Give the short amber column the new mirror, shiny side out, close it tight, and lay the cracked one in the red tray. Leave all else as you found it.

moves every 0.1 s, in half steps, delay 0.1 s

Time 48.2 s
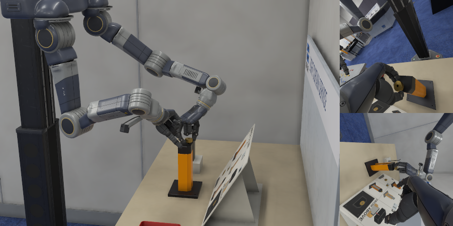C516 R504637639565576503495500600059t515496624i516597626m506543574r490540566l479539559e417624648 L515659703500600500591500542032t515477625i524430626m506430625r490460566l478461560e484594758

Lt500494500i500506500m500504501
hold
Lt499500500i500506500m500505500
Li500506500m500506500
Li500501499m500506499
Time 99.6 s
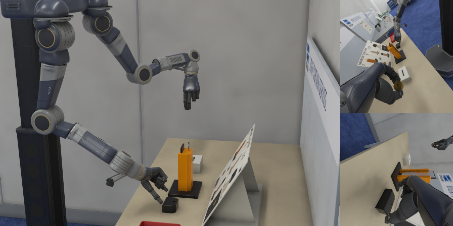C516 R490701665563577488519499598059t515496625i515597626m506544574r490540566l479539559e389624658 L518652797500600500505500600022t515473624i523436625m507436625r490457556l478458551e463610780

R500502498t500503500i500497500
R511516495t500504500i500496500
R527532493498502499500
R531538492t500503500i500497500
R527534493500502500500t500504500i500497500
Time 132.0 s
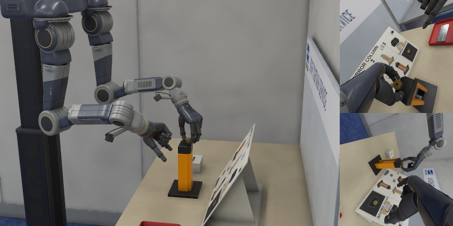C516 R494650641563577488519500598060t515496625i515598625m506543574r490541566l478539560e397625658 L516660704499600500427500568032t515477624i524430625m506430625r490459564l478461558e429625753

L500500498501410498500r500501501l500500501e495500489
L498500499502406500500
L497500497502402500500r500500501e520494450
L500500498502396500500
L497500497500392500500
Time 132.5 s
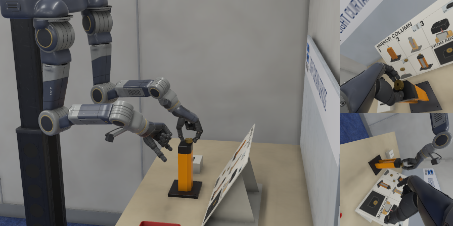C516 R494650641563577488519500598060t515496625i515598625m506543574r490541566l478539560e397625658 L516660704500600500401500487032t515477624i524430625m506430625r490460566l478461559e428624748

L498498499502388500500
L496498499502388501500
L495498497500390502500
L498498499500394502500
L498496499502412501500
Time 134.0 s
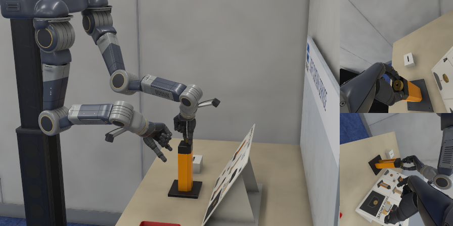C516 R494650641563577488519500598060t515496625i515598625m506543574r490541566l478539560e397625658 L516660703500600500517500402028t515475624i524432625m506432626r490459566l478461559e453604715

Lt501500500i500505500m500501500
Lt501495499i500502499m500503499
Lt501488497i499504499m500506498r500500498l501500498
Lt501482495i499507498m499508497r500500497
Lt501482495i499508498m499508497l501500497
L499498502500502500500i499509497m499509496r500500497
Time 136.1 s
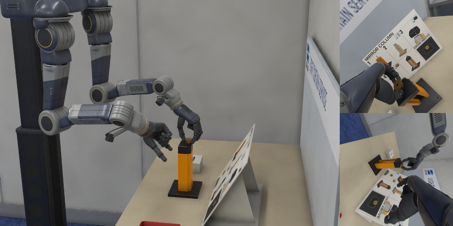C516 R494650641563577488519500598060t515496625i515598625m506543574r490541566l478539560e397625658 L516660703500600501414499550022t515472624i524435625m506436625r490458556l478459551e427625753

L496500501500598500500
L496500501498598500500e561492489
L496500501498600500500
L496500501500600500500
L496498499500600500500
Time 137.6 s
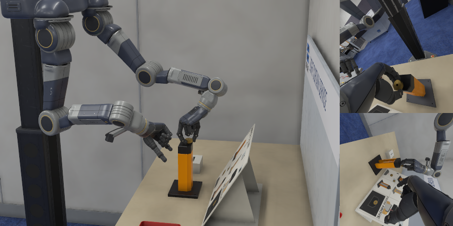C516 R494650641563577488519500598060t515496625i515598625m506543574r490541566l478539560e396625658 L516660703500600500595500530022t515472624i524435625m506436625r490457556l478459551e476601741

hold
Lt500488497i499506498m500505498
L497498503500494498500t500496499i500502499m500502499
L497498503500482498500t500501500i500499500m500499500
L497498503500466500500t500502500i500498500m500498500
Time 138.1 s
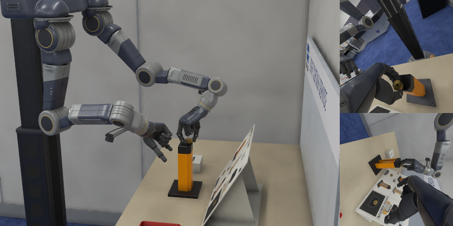C516 R494650641563577488519500598060t515496625i515598625m506543574r490541566l478539560e396625658 L516660703500600500595500532024t514473624i524434625m506435625r490457556l478459551e476601741

L497500503500436500500t501503500i500496500m500497500
L498500500500408500500t501503500i500496500m500497500
L498500500500394498500t501502500
L499498502500390498500m500498500r500502503l500501503
L499498502500390500500r500502506
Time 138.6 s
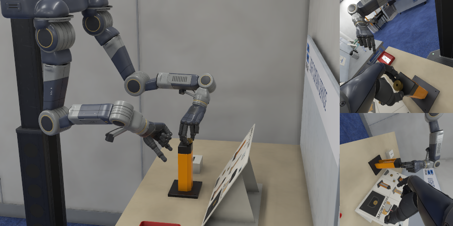C516 R494650641563577488519500598060t515496625i515598625m506543574r490541566l478539560e396625658 L516660703500600501548499588032t515477624i524430625m506431625r490457556l478459551e463613747

L498500500500390500500r500501505l501503504
L498500499500390498500t500499500i499500500r500500503l501501505
L498500499500390498500r500500502
L498500500500396500500r500500502
L498500499500402500500r500500502l500500502e439508505
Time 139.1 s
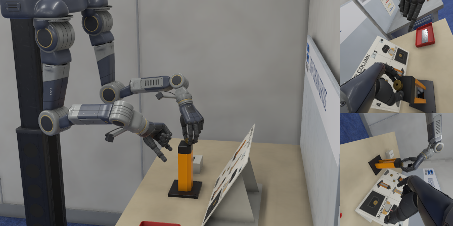C516 R494650641563577488519500598060t515496625i515598625m506543574r490541566l478539560e397625658 L516660703500600500448500586032t515477624i523430625m506430625r490459562l479461558e436624752

L498500499501406498500r500500502
L498500499501410498500r500500502
L500498500500410498500r500500502e493500487
L498500499500406500500
L497500497502402500500e520494450
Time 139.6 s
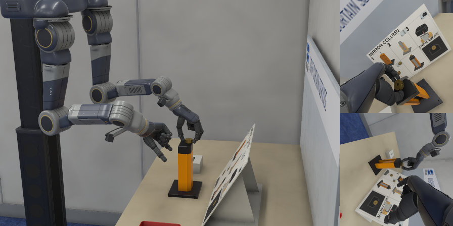C516 R494650641563577488519500598060t515496625i515598625m506543574r490541566l478539560e397625658 L516660704500600499401500515032t515477624i523430625m506430625r490459565l479461559e426625753

L500500498502396500500
L497500497500392500500
L498498499502388501500
L498498499502388501500
L498498499502390501500
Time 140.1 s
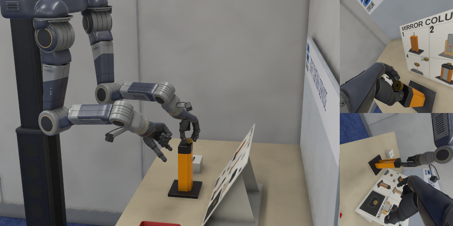C516 R494650641563577488519500598060t515496625i515598625m506543574r490541566l478539560e397625658 L516660703501600500434500425032t515477624i523430625m506430625r490459566l479461559e435621735

L496498501500394502500
L496496501500412500500
L496496501500436500500
L497498503500458500500
L499498502500472500500
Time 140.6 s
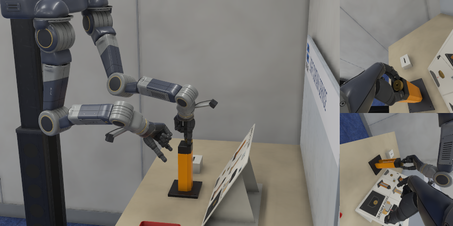C516 R494650641563577488519500598060t515496625i515598625m506543574r490541566l478539560e397625658 L516660703501600500511500401032t515476624i523430625m506430625r490459566l479461559e451606715

L498498500500486500500
hold
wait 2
Lt500495500i500505500m500505500
hold
Li500505500m500505500
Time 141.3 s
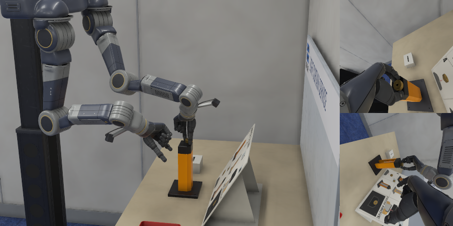C516 R494650641563577488519500598060t515496625i515598625m506543574r490541566l478539560e397625658 L516660703501600501517500402030t515476624i523431625m506431625r490459566l479461559e453604715

Lt500501500i501500500m500505500
Lt500496499i500502499m500502499
Lt501489497i499505498m500504498r500500498l500500498
Lt501484496i499508498m500506497r500500497l501500497
Lt501488497i499506499m500505498
L499498502500508500500t501488497r500500497l501499497
L499498502500522500500r500500497
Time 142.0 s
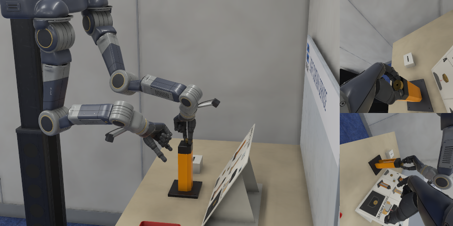C516 R494650641563577488519500598060t515496625i515598625m506543574r490541566l478539560e397625658 L516660703500600501517500401023t515472624i524434625m506435625r490459563l479461557e453604715

L499500502500548500500t501488497m500506498l500500498
L499500504500578500500r500500497l500500498
L499500504500594500500t501487496i499507498l500500498e437556559
L499500502500600500500t501484496i499507498m500507497r500499497l500499498
L499500502500600500500t501483495i499508498l500499498
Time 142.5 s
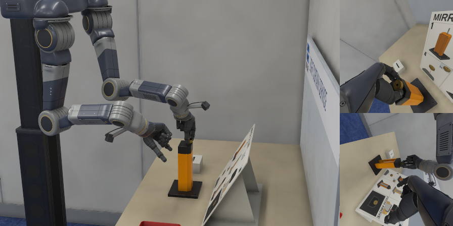C516 R494650641563577488519500598060t515496625i515598625m506543574r490541566l478539560e397625658 L516660703500600500464500407022t516472624i524434625m506436625r490459559l479460553e442615724

L499500502500600500500
L499500502500600500500t500484495r499499499l500499499
L499500502500600500500r499499499l500499499
L498500500500598500500
L498500500500596500500
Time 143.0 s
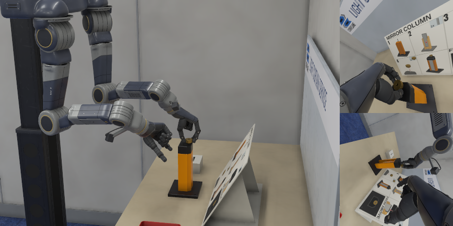C516 R494650641563577488519500598060t515496625i515598625m506543574r490541566l478539560e397625658 L516660703500600500403500475022t516472624i524434625m506436625r490458557l478458551e429624746

L498500500500594500500
L498500500500592500500e505502519
L498500500500592500500
L498500500500594500500e537498499
L498500500500596502500
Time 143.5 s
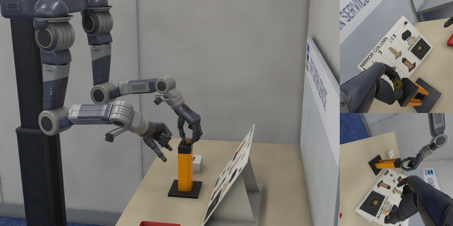C516 R494650641563577488519500598060t515496625i515598625m506543574r490541566l478539560e397625658 L516660703500600501419500559022t515472624i524434625m506435625r490458556l478458551e428625753

L498500500499598502500
L496500501498600500500
L496498501500600500500
L496498499500600500500
L496498501500600500500
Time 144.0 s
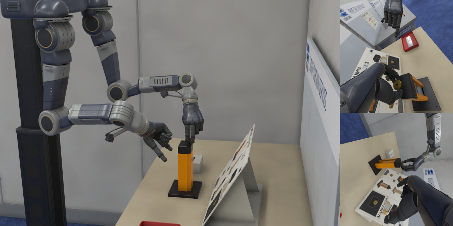C516 R495650641563577488519500598060t515496625i515598625m506543574r490541566l478539560e397625658 L516660703500600501498499600022t515472624i524435625m506435625r490458556l478458551e446621749

L496498501500600500500
L496498501500600500500
L496498501500596500500
L496498501500578500500
L496498501500560500500
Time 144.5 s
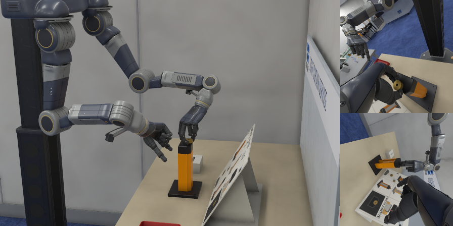C516 R495650641563577488519500598060t515496625i515598625m506543574r490541566l478539560e396625658 L516660703500600500584500555022t515472624i524435625m506435625r490458556l478458551e472605743

L496498501500542500500
L497498503500526500500
L497498503500512500500
hold
hold
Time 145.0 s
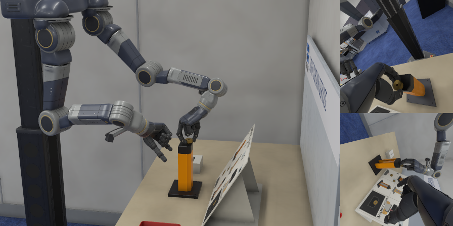C516 R494650641563577488519500598060t515496625i515598625m506543574r490541566l478539560e396625658 L516660703500600500596500529022t515472624i524435625m506436625r490458556l478458551e476601741

L496498501500498500500t501489497i499505498m500505498
L496498501500494500500t500497500i500501500m500501500
L497498503500482500500t500501500i500499500m500499500
L497498503500466498500t500502500i500497500m500497500
L496500501500436498500t501503500i500496500m500497500
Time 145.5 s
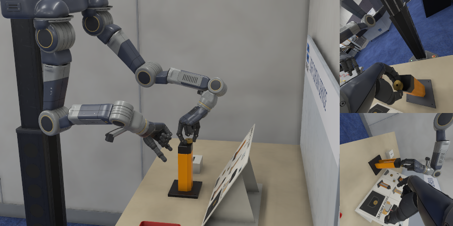C516 R494650641563577488519500598060t515496625i515598625m506543574r490541566l478539560e396625658 L516660703500600500591500541026t514475624i524434625m506434625r490458556l478458551e474603742

L498500500500408500500m500497500
L499500502500394500500
L499498502500390498500i500499500m500498500r500501502l500501502
L499498502500390498500r501503503l501502503
L498500500500390500500r500501506l501502505
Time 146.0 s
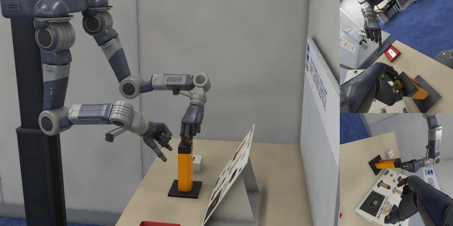C516 R494650641563577488519500598060t515496625i515598625m506543574r490541566l478539560e397625658 L516660703500600500528500596031t515477624i524430625m506430625r490459557l478459552e457616748

L498500499500390500500r500501504l500501503
L498500500500392500500r500500503
L498498500500396498500r500500502l500500502
L498498499500402498500r500500502e435508506
L498500499500406498500r500500502
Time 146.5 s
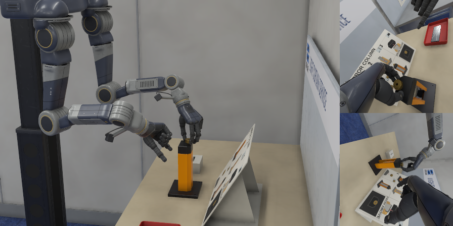C516 R494650641563577488519500598060t515496625i515598625m506543574r490541566l478539560e397625658 L516660703500600500434500575032t515477624i524430625m506430625r490460563l478460557e432624753

L498500499502410500500r500500502l500500502
L500500498502410500500r500500502e495500489
L500500498502406500500
L497500497500402500500l501500501e518494450
L498500499502396500500
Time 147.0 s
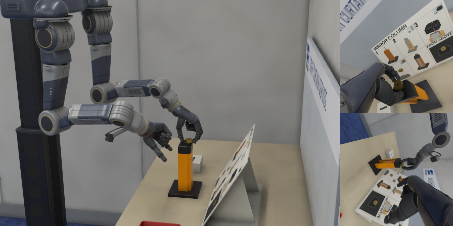C516 R494650641563577488519500598060t515496625i515598625m506543574r490541566l478539560e397625658 L516660704500600499401500487032t515477624i524430625m506430625r490460566l478460559e428624748

L495500497502392500500
L498498499502388500500
L498498499502388501500
L498498499500390502500
L498498499500394502500
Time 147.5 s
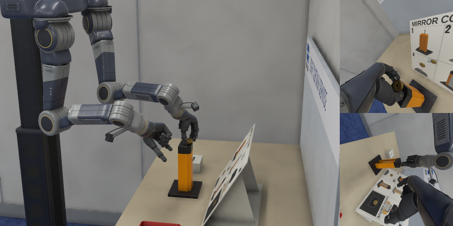C516 R494650641563577488519500598060t515496625i515598625m506543574r490541566l478539560e397625658 L516660703501600500451500413032t515477624i524430625m506430625r490460566l479460559e438618730

L496498499500412502500
L496496501502436501500
L497496503500456500500
L497498503500472500500
L497500503500486500500
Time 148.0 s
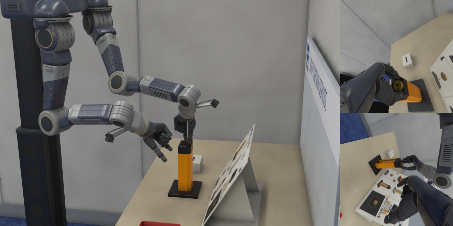C516 R494650641563577488519500598060t515496625i515598625m506543574r490541566l478539560e397625658 L516660703501600500514500401032t515477624i524430625m506430625r490460566l479460559e451606715

L499498502
hold
hold
Lt500495500i500505500m500505500
hold
Li500505500
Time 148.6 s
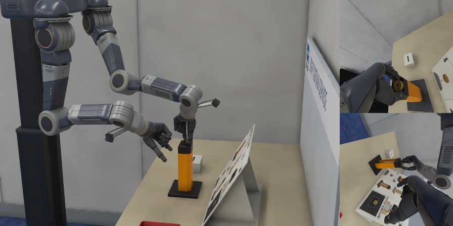C516 R494650641563577488519500598060t515496625i515598625m506543574r490541566l478539560e397625658 L516660703500600501518500402028t515475624i524432625m506432625r490460566l479460559e453604714

Lt500501500i500505500m501505500
Li500501500
Lt501490498i499504499m500503499r500500499l500500499
Lt502479494i498508497m499506496r500500497l500500497
Lt502475493i498510497m499508496
Lt501481495i499508498m500507497r500500497
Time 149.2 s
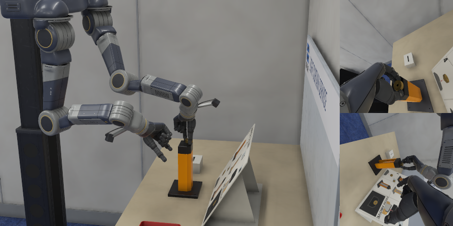C516 R494650641563577488519500598060t515496625i515598625m506543574r490541566l478539560e397625658 L516660703500600500517500402022t515473624i524435625m506436625r490460564l479460558e453604714

Li499510497m500508497r500500497l501499498
Ll501499498
Lr500500497l501499498
Lt502481494r500500497l500500498
L499498502500508500500
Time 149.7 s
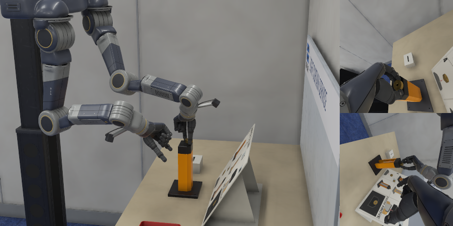C516 R494650641563577488519500598060t515496625i515598625m506543574r490541566l478539560e397625658 L516660703500600500518500402022t515472624i524435625m506436625r490460560l479459554e453604714

L499498502500524500500t502480494r500499498l500500498
L499500502500548500500m500509497r500499498l500499498
L499500502500578500500t502479494i498511497
L499500502500598500500t502478493m500510496r499499499
L499500502500606500500t502476491i498512496m500511495l500499499
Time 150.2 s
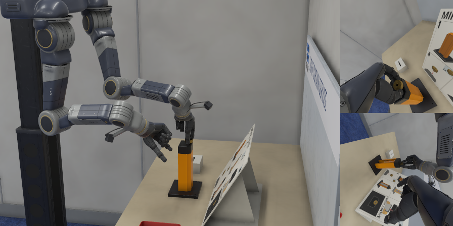C516 R494650641563577488519500598060t515496625i515598625m506543574r490541566l478539560e397625658 L516660703500600501472501404022t515472624i524435625m506436625r490459557l479459552e445611720

L499500502500608500500t502475491i498513496r500499499
L499500502500610500500r500498499
L499500502500610502500
L499500502500610502500
L498500500500604500500
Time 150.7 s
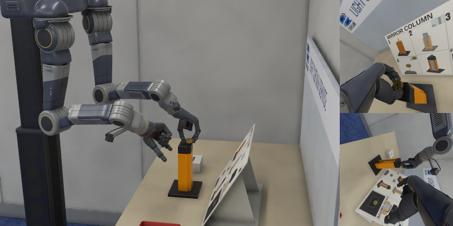C516 R494650641563577488519500598060t515496625i515598625m506543574r490541566l478539560e397625658 L516660703499600501403500474021t515472624i524435625m507436625r490457556l478458551e431624743

L498498500498596499500
L498500500498590500500
L498500500500590500500e514500513
L498498500500592500500e532498511
L498498500500596500500e551494506
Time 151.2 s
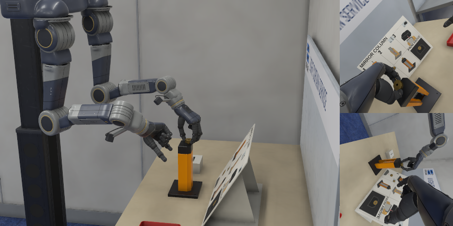C516 R494650641563577488519500598060t515496625i515598625m506543574r490541566l478539560e397625658 L516660703500600501419500559021t515471624i524435625m507435625r490457556l478458551e427625753

L498500500500604500500
L496500501499610502500
L496498499499612502500
L496498499500612500500
L496498501500610500500
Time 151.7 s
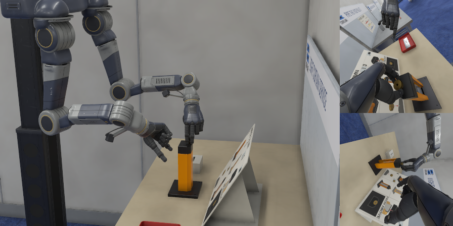C516 R495650641563577488519500598060t515496625i515598625m506543574r490541566l478539560e397625658 L516660703500600500506500600021t517472624i524435625m506436625r490457556l478458551e447621752

L494498501500610500500
L492498502500612500500
L493498504500612502500t494475491i499515495m500509497
L495498503500610502500
L495498505500586500500t491476491m500508497
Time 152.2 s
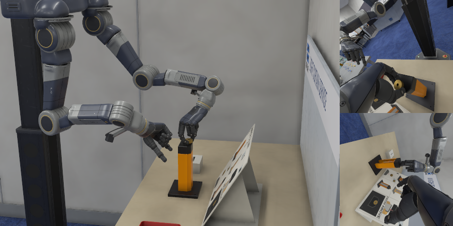C516 R494650641563577488519500598060t515496625i515598625m506543574r490541566l478539560e396625658 L516661702500600500593500537020t523471624i524435625m506438624r490457556l478458551e476601743

L495496505502550500500t489476491
L499496502500528498500i498511496m500510496
L498498500500522498500
L498498500500520500500t488477491i498510497
L500498498500520500500
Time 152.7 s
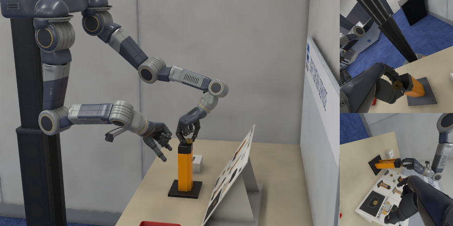C516 R494650641563577488519500598060t515496625i515598625m506543574r490541566l478539560e396625658 L516661703500600500600500509018t523470624i524438625m505437625r490457556l478458551e479597739

L500498498500522498500t486477491
L500496498500522498500
L499496494500518498500t486479492i499507498m501514494
hold
hold
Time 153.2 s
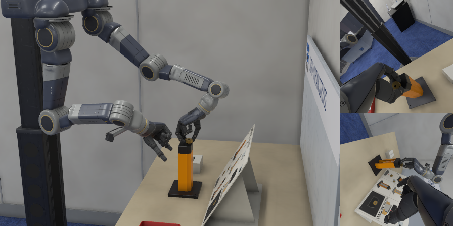C516 R494650642563577488519500598060t515496625i515598625m506543574r490541566l478539560e397625658 L516661705500600501600500492016t521468623i524440624m506434626r490457556l478458551e481593736

hold
L496498499500500500500
hold
L497498497t487480492i499504499m499515493
Li500500499
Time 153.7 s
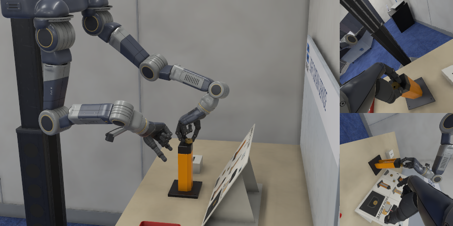C516 R495650641563577488519500598060t515496625i515598625m506543574r490541566l478539560e397625658 L516661706499600501600501493014t517468623i523444623m507434626r490457556l478458551e481594737

hold
L495498497500500500500
Lt490482493i499504499
hold
hold
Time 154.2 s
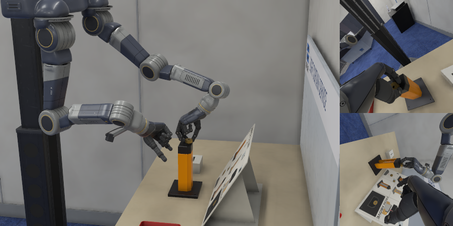C516 R494650641563577488519500598060t515496625i515598625m506543574r490541566l478539560e396625658 L516661706499600502600501493013t515467623i523445622m506434625r490457556l478458551e481593737

L496498491498500499500t495489496i500501500m500510496
L495498487495500497500t499497499i500498500m500502499
Lt500501500i501497500m500499500
L495494489t499502500i500496501m500498500
L494474491t498503500i500495501m500497500
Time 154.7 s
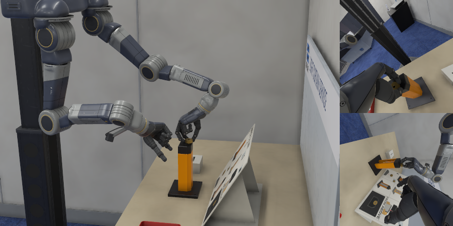C516 R494650641563577488519500598060t515496625i515598625m506543574r490541566l478539560e396625658 L516660705500600500600500492017t518469624i523444622m506432626r490457556l478458551e480594737

L495452495t497506500i500493501m500496500r500500501l500501501
L496446507500492498500t497515500i501481502m500488500r500502504l500502503e510502541
L492454525500484500500t499515500i501481502r500501503l501503504e521496573
L487468545500470502500m500493499r500502506l500501504e509506586
L485480555499456502500t501504500i500494500r500501505e489524585
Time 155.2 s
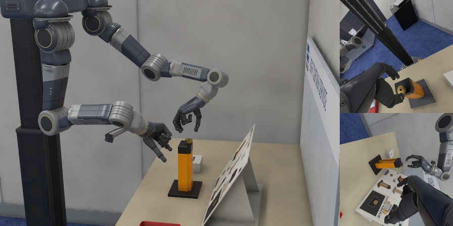C516 R494650641563577488519500598060t515496625i515598625m506543574r490541566l478539560e396625658 L515649709500600500600500504050t514485624i524422625m506420626r490459560l478460555e482596751

L485486562498450500500r500500504l500500502e473534581
L485488562500450500500r500500502e463536573
L485488562500450500500r500500502l501500502e459532566
L485490562500450500500e457526568
L485490564500450500500r500500502l500500502e456518569
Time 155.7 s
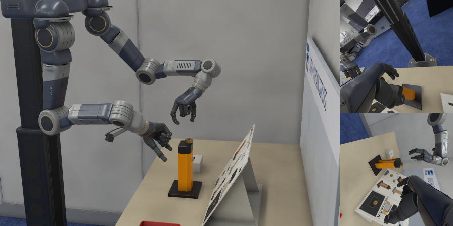C516 R494650641563577488519500598060t515496625i515598625m506543574r490541566l478539560e396625658 L512646724501600499589500545052t515487624i524420625m506420625r490460565l478460557e474604768

L485488564500450502500e453514568
L485488564498450500500e452512564
L484490560500454500500e449510558
L487492547500462500500l501501501e458504546
L492494533500472500500e471500532
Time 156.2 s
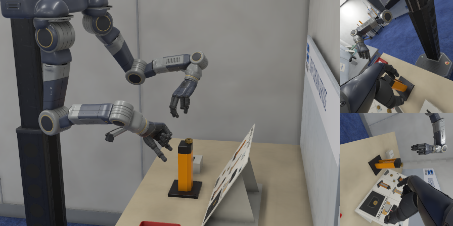C516 R494650641563577488519500598060t515496625i515598625m506543574r490541566l478539560e397625658 L508643742501600499557500582052t515487624i524420625m506420625r490460566l478461559e458609788

L494496518500486500500e486498518
hold
hold
hold
hold
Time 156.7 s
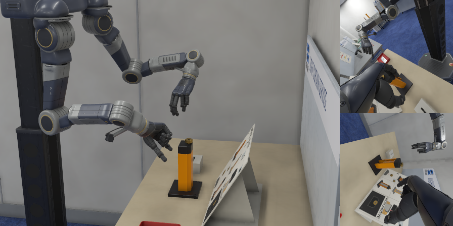C516 R494650641563577488519500598060t515496625i515598625m506543574r490541566l478539560e397625658 L508643744501600499552500585052t515487624i524420625m506420625r490460566l479461560e455609791

hold
L498498499
L497498497
hold
hold
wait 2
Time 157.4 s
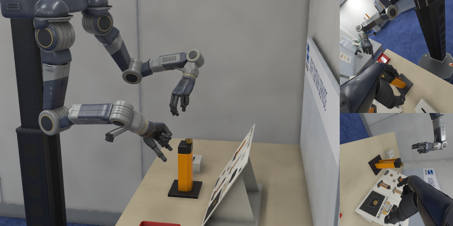C516 R494650641563577488519500598060t515496625i515598625m506543574r490541566l478539560e397625658 L507642744501600499552500585052t515487624i524420625m506420625r490460566l479461560e456609791

hold
hold
hold
hold
hold
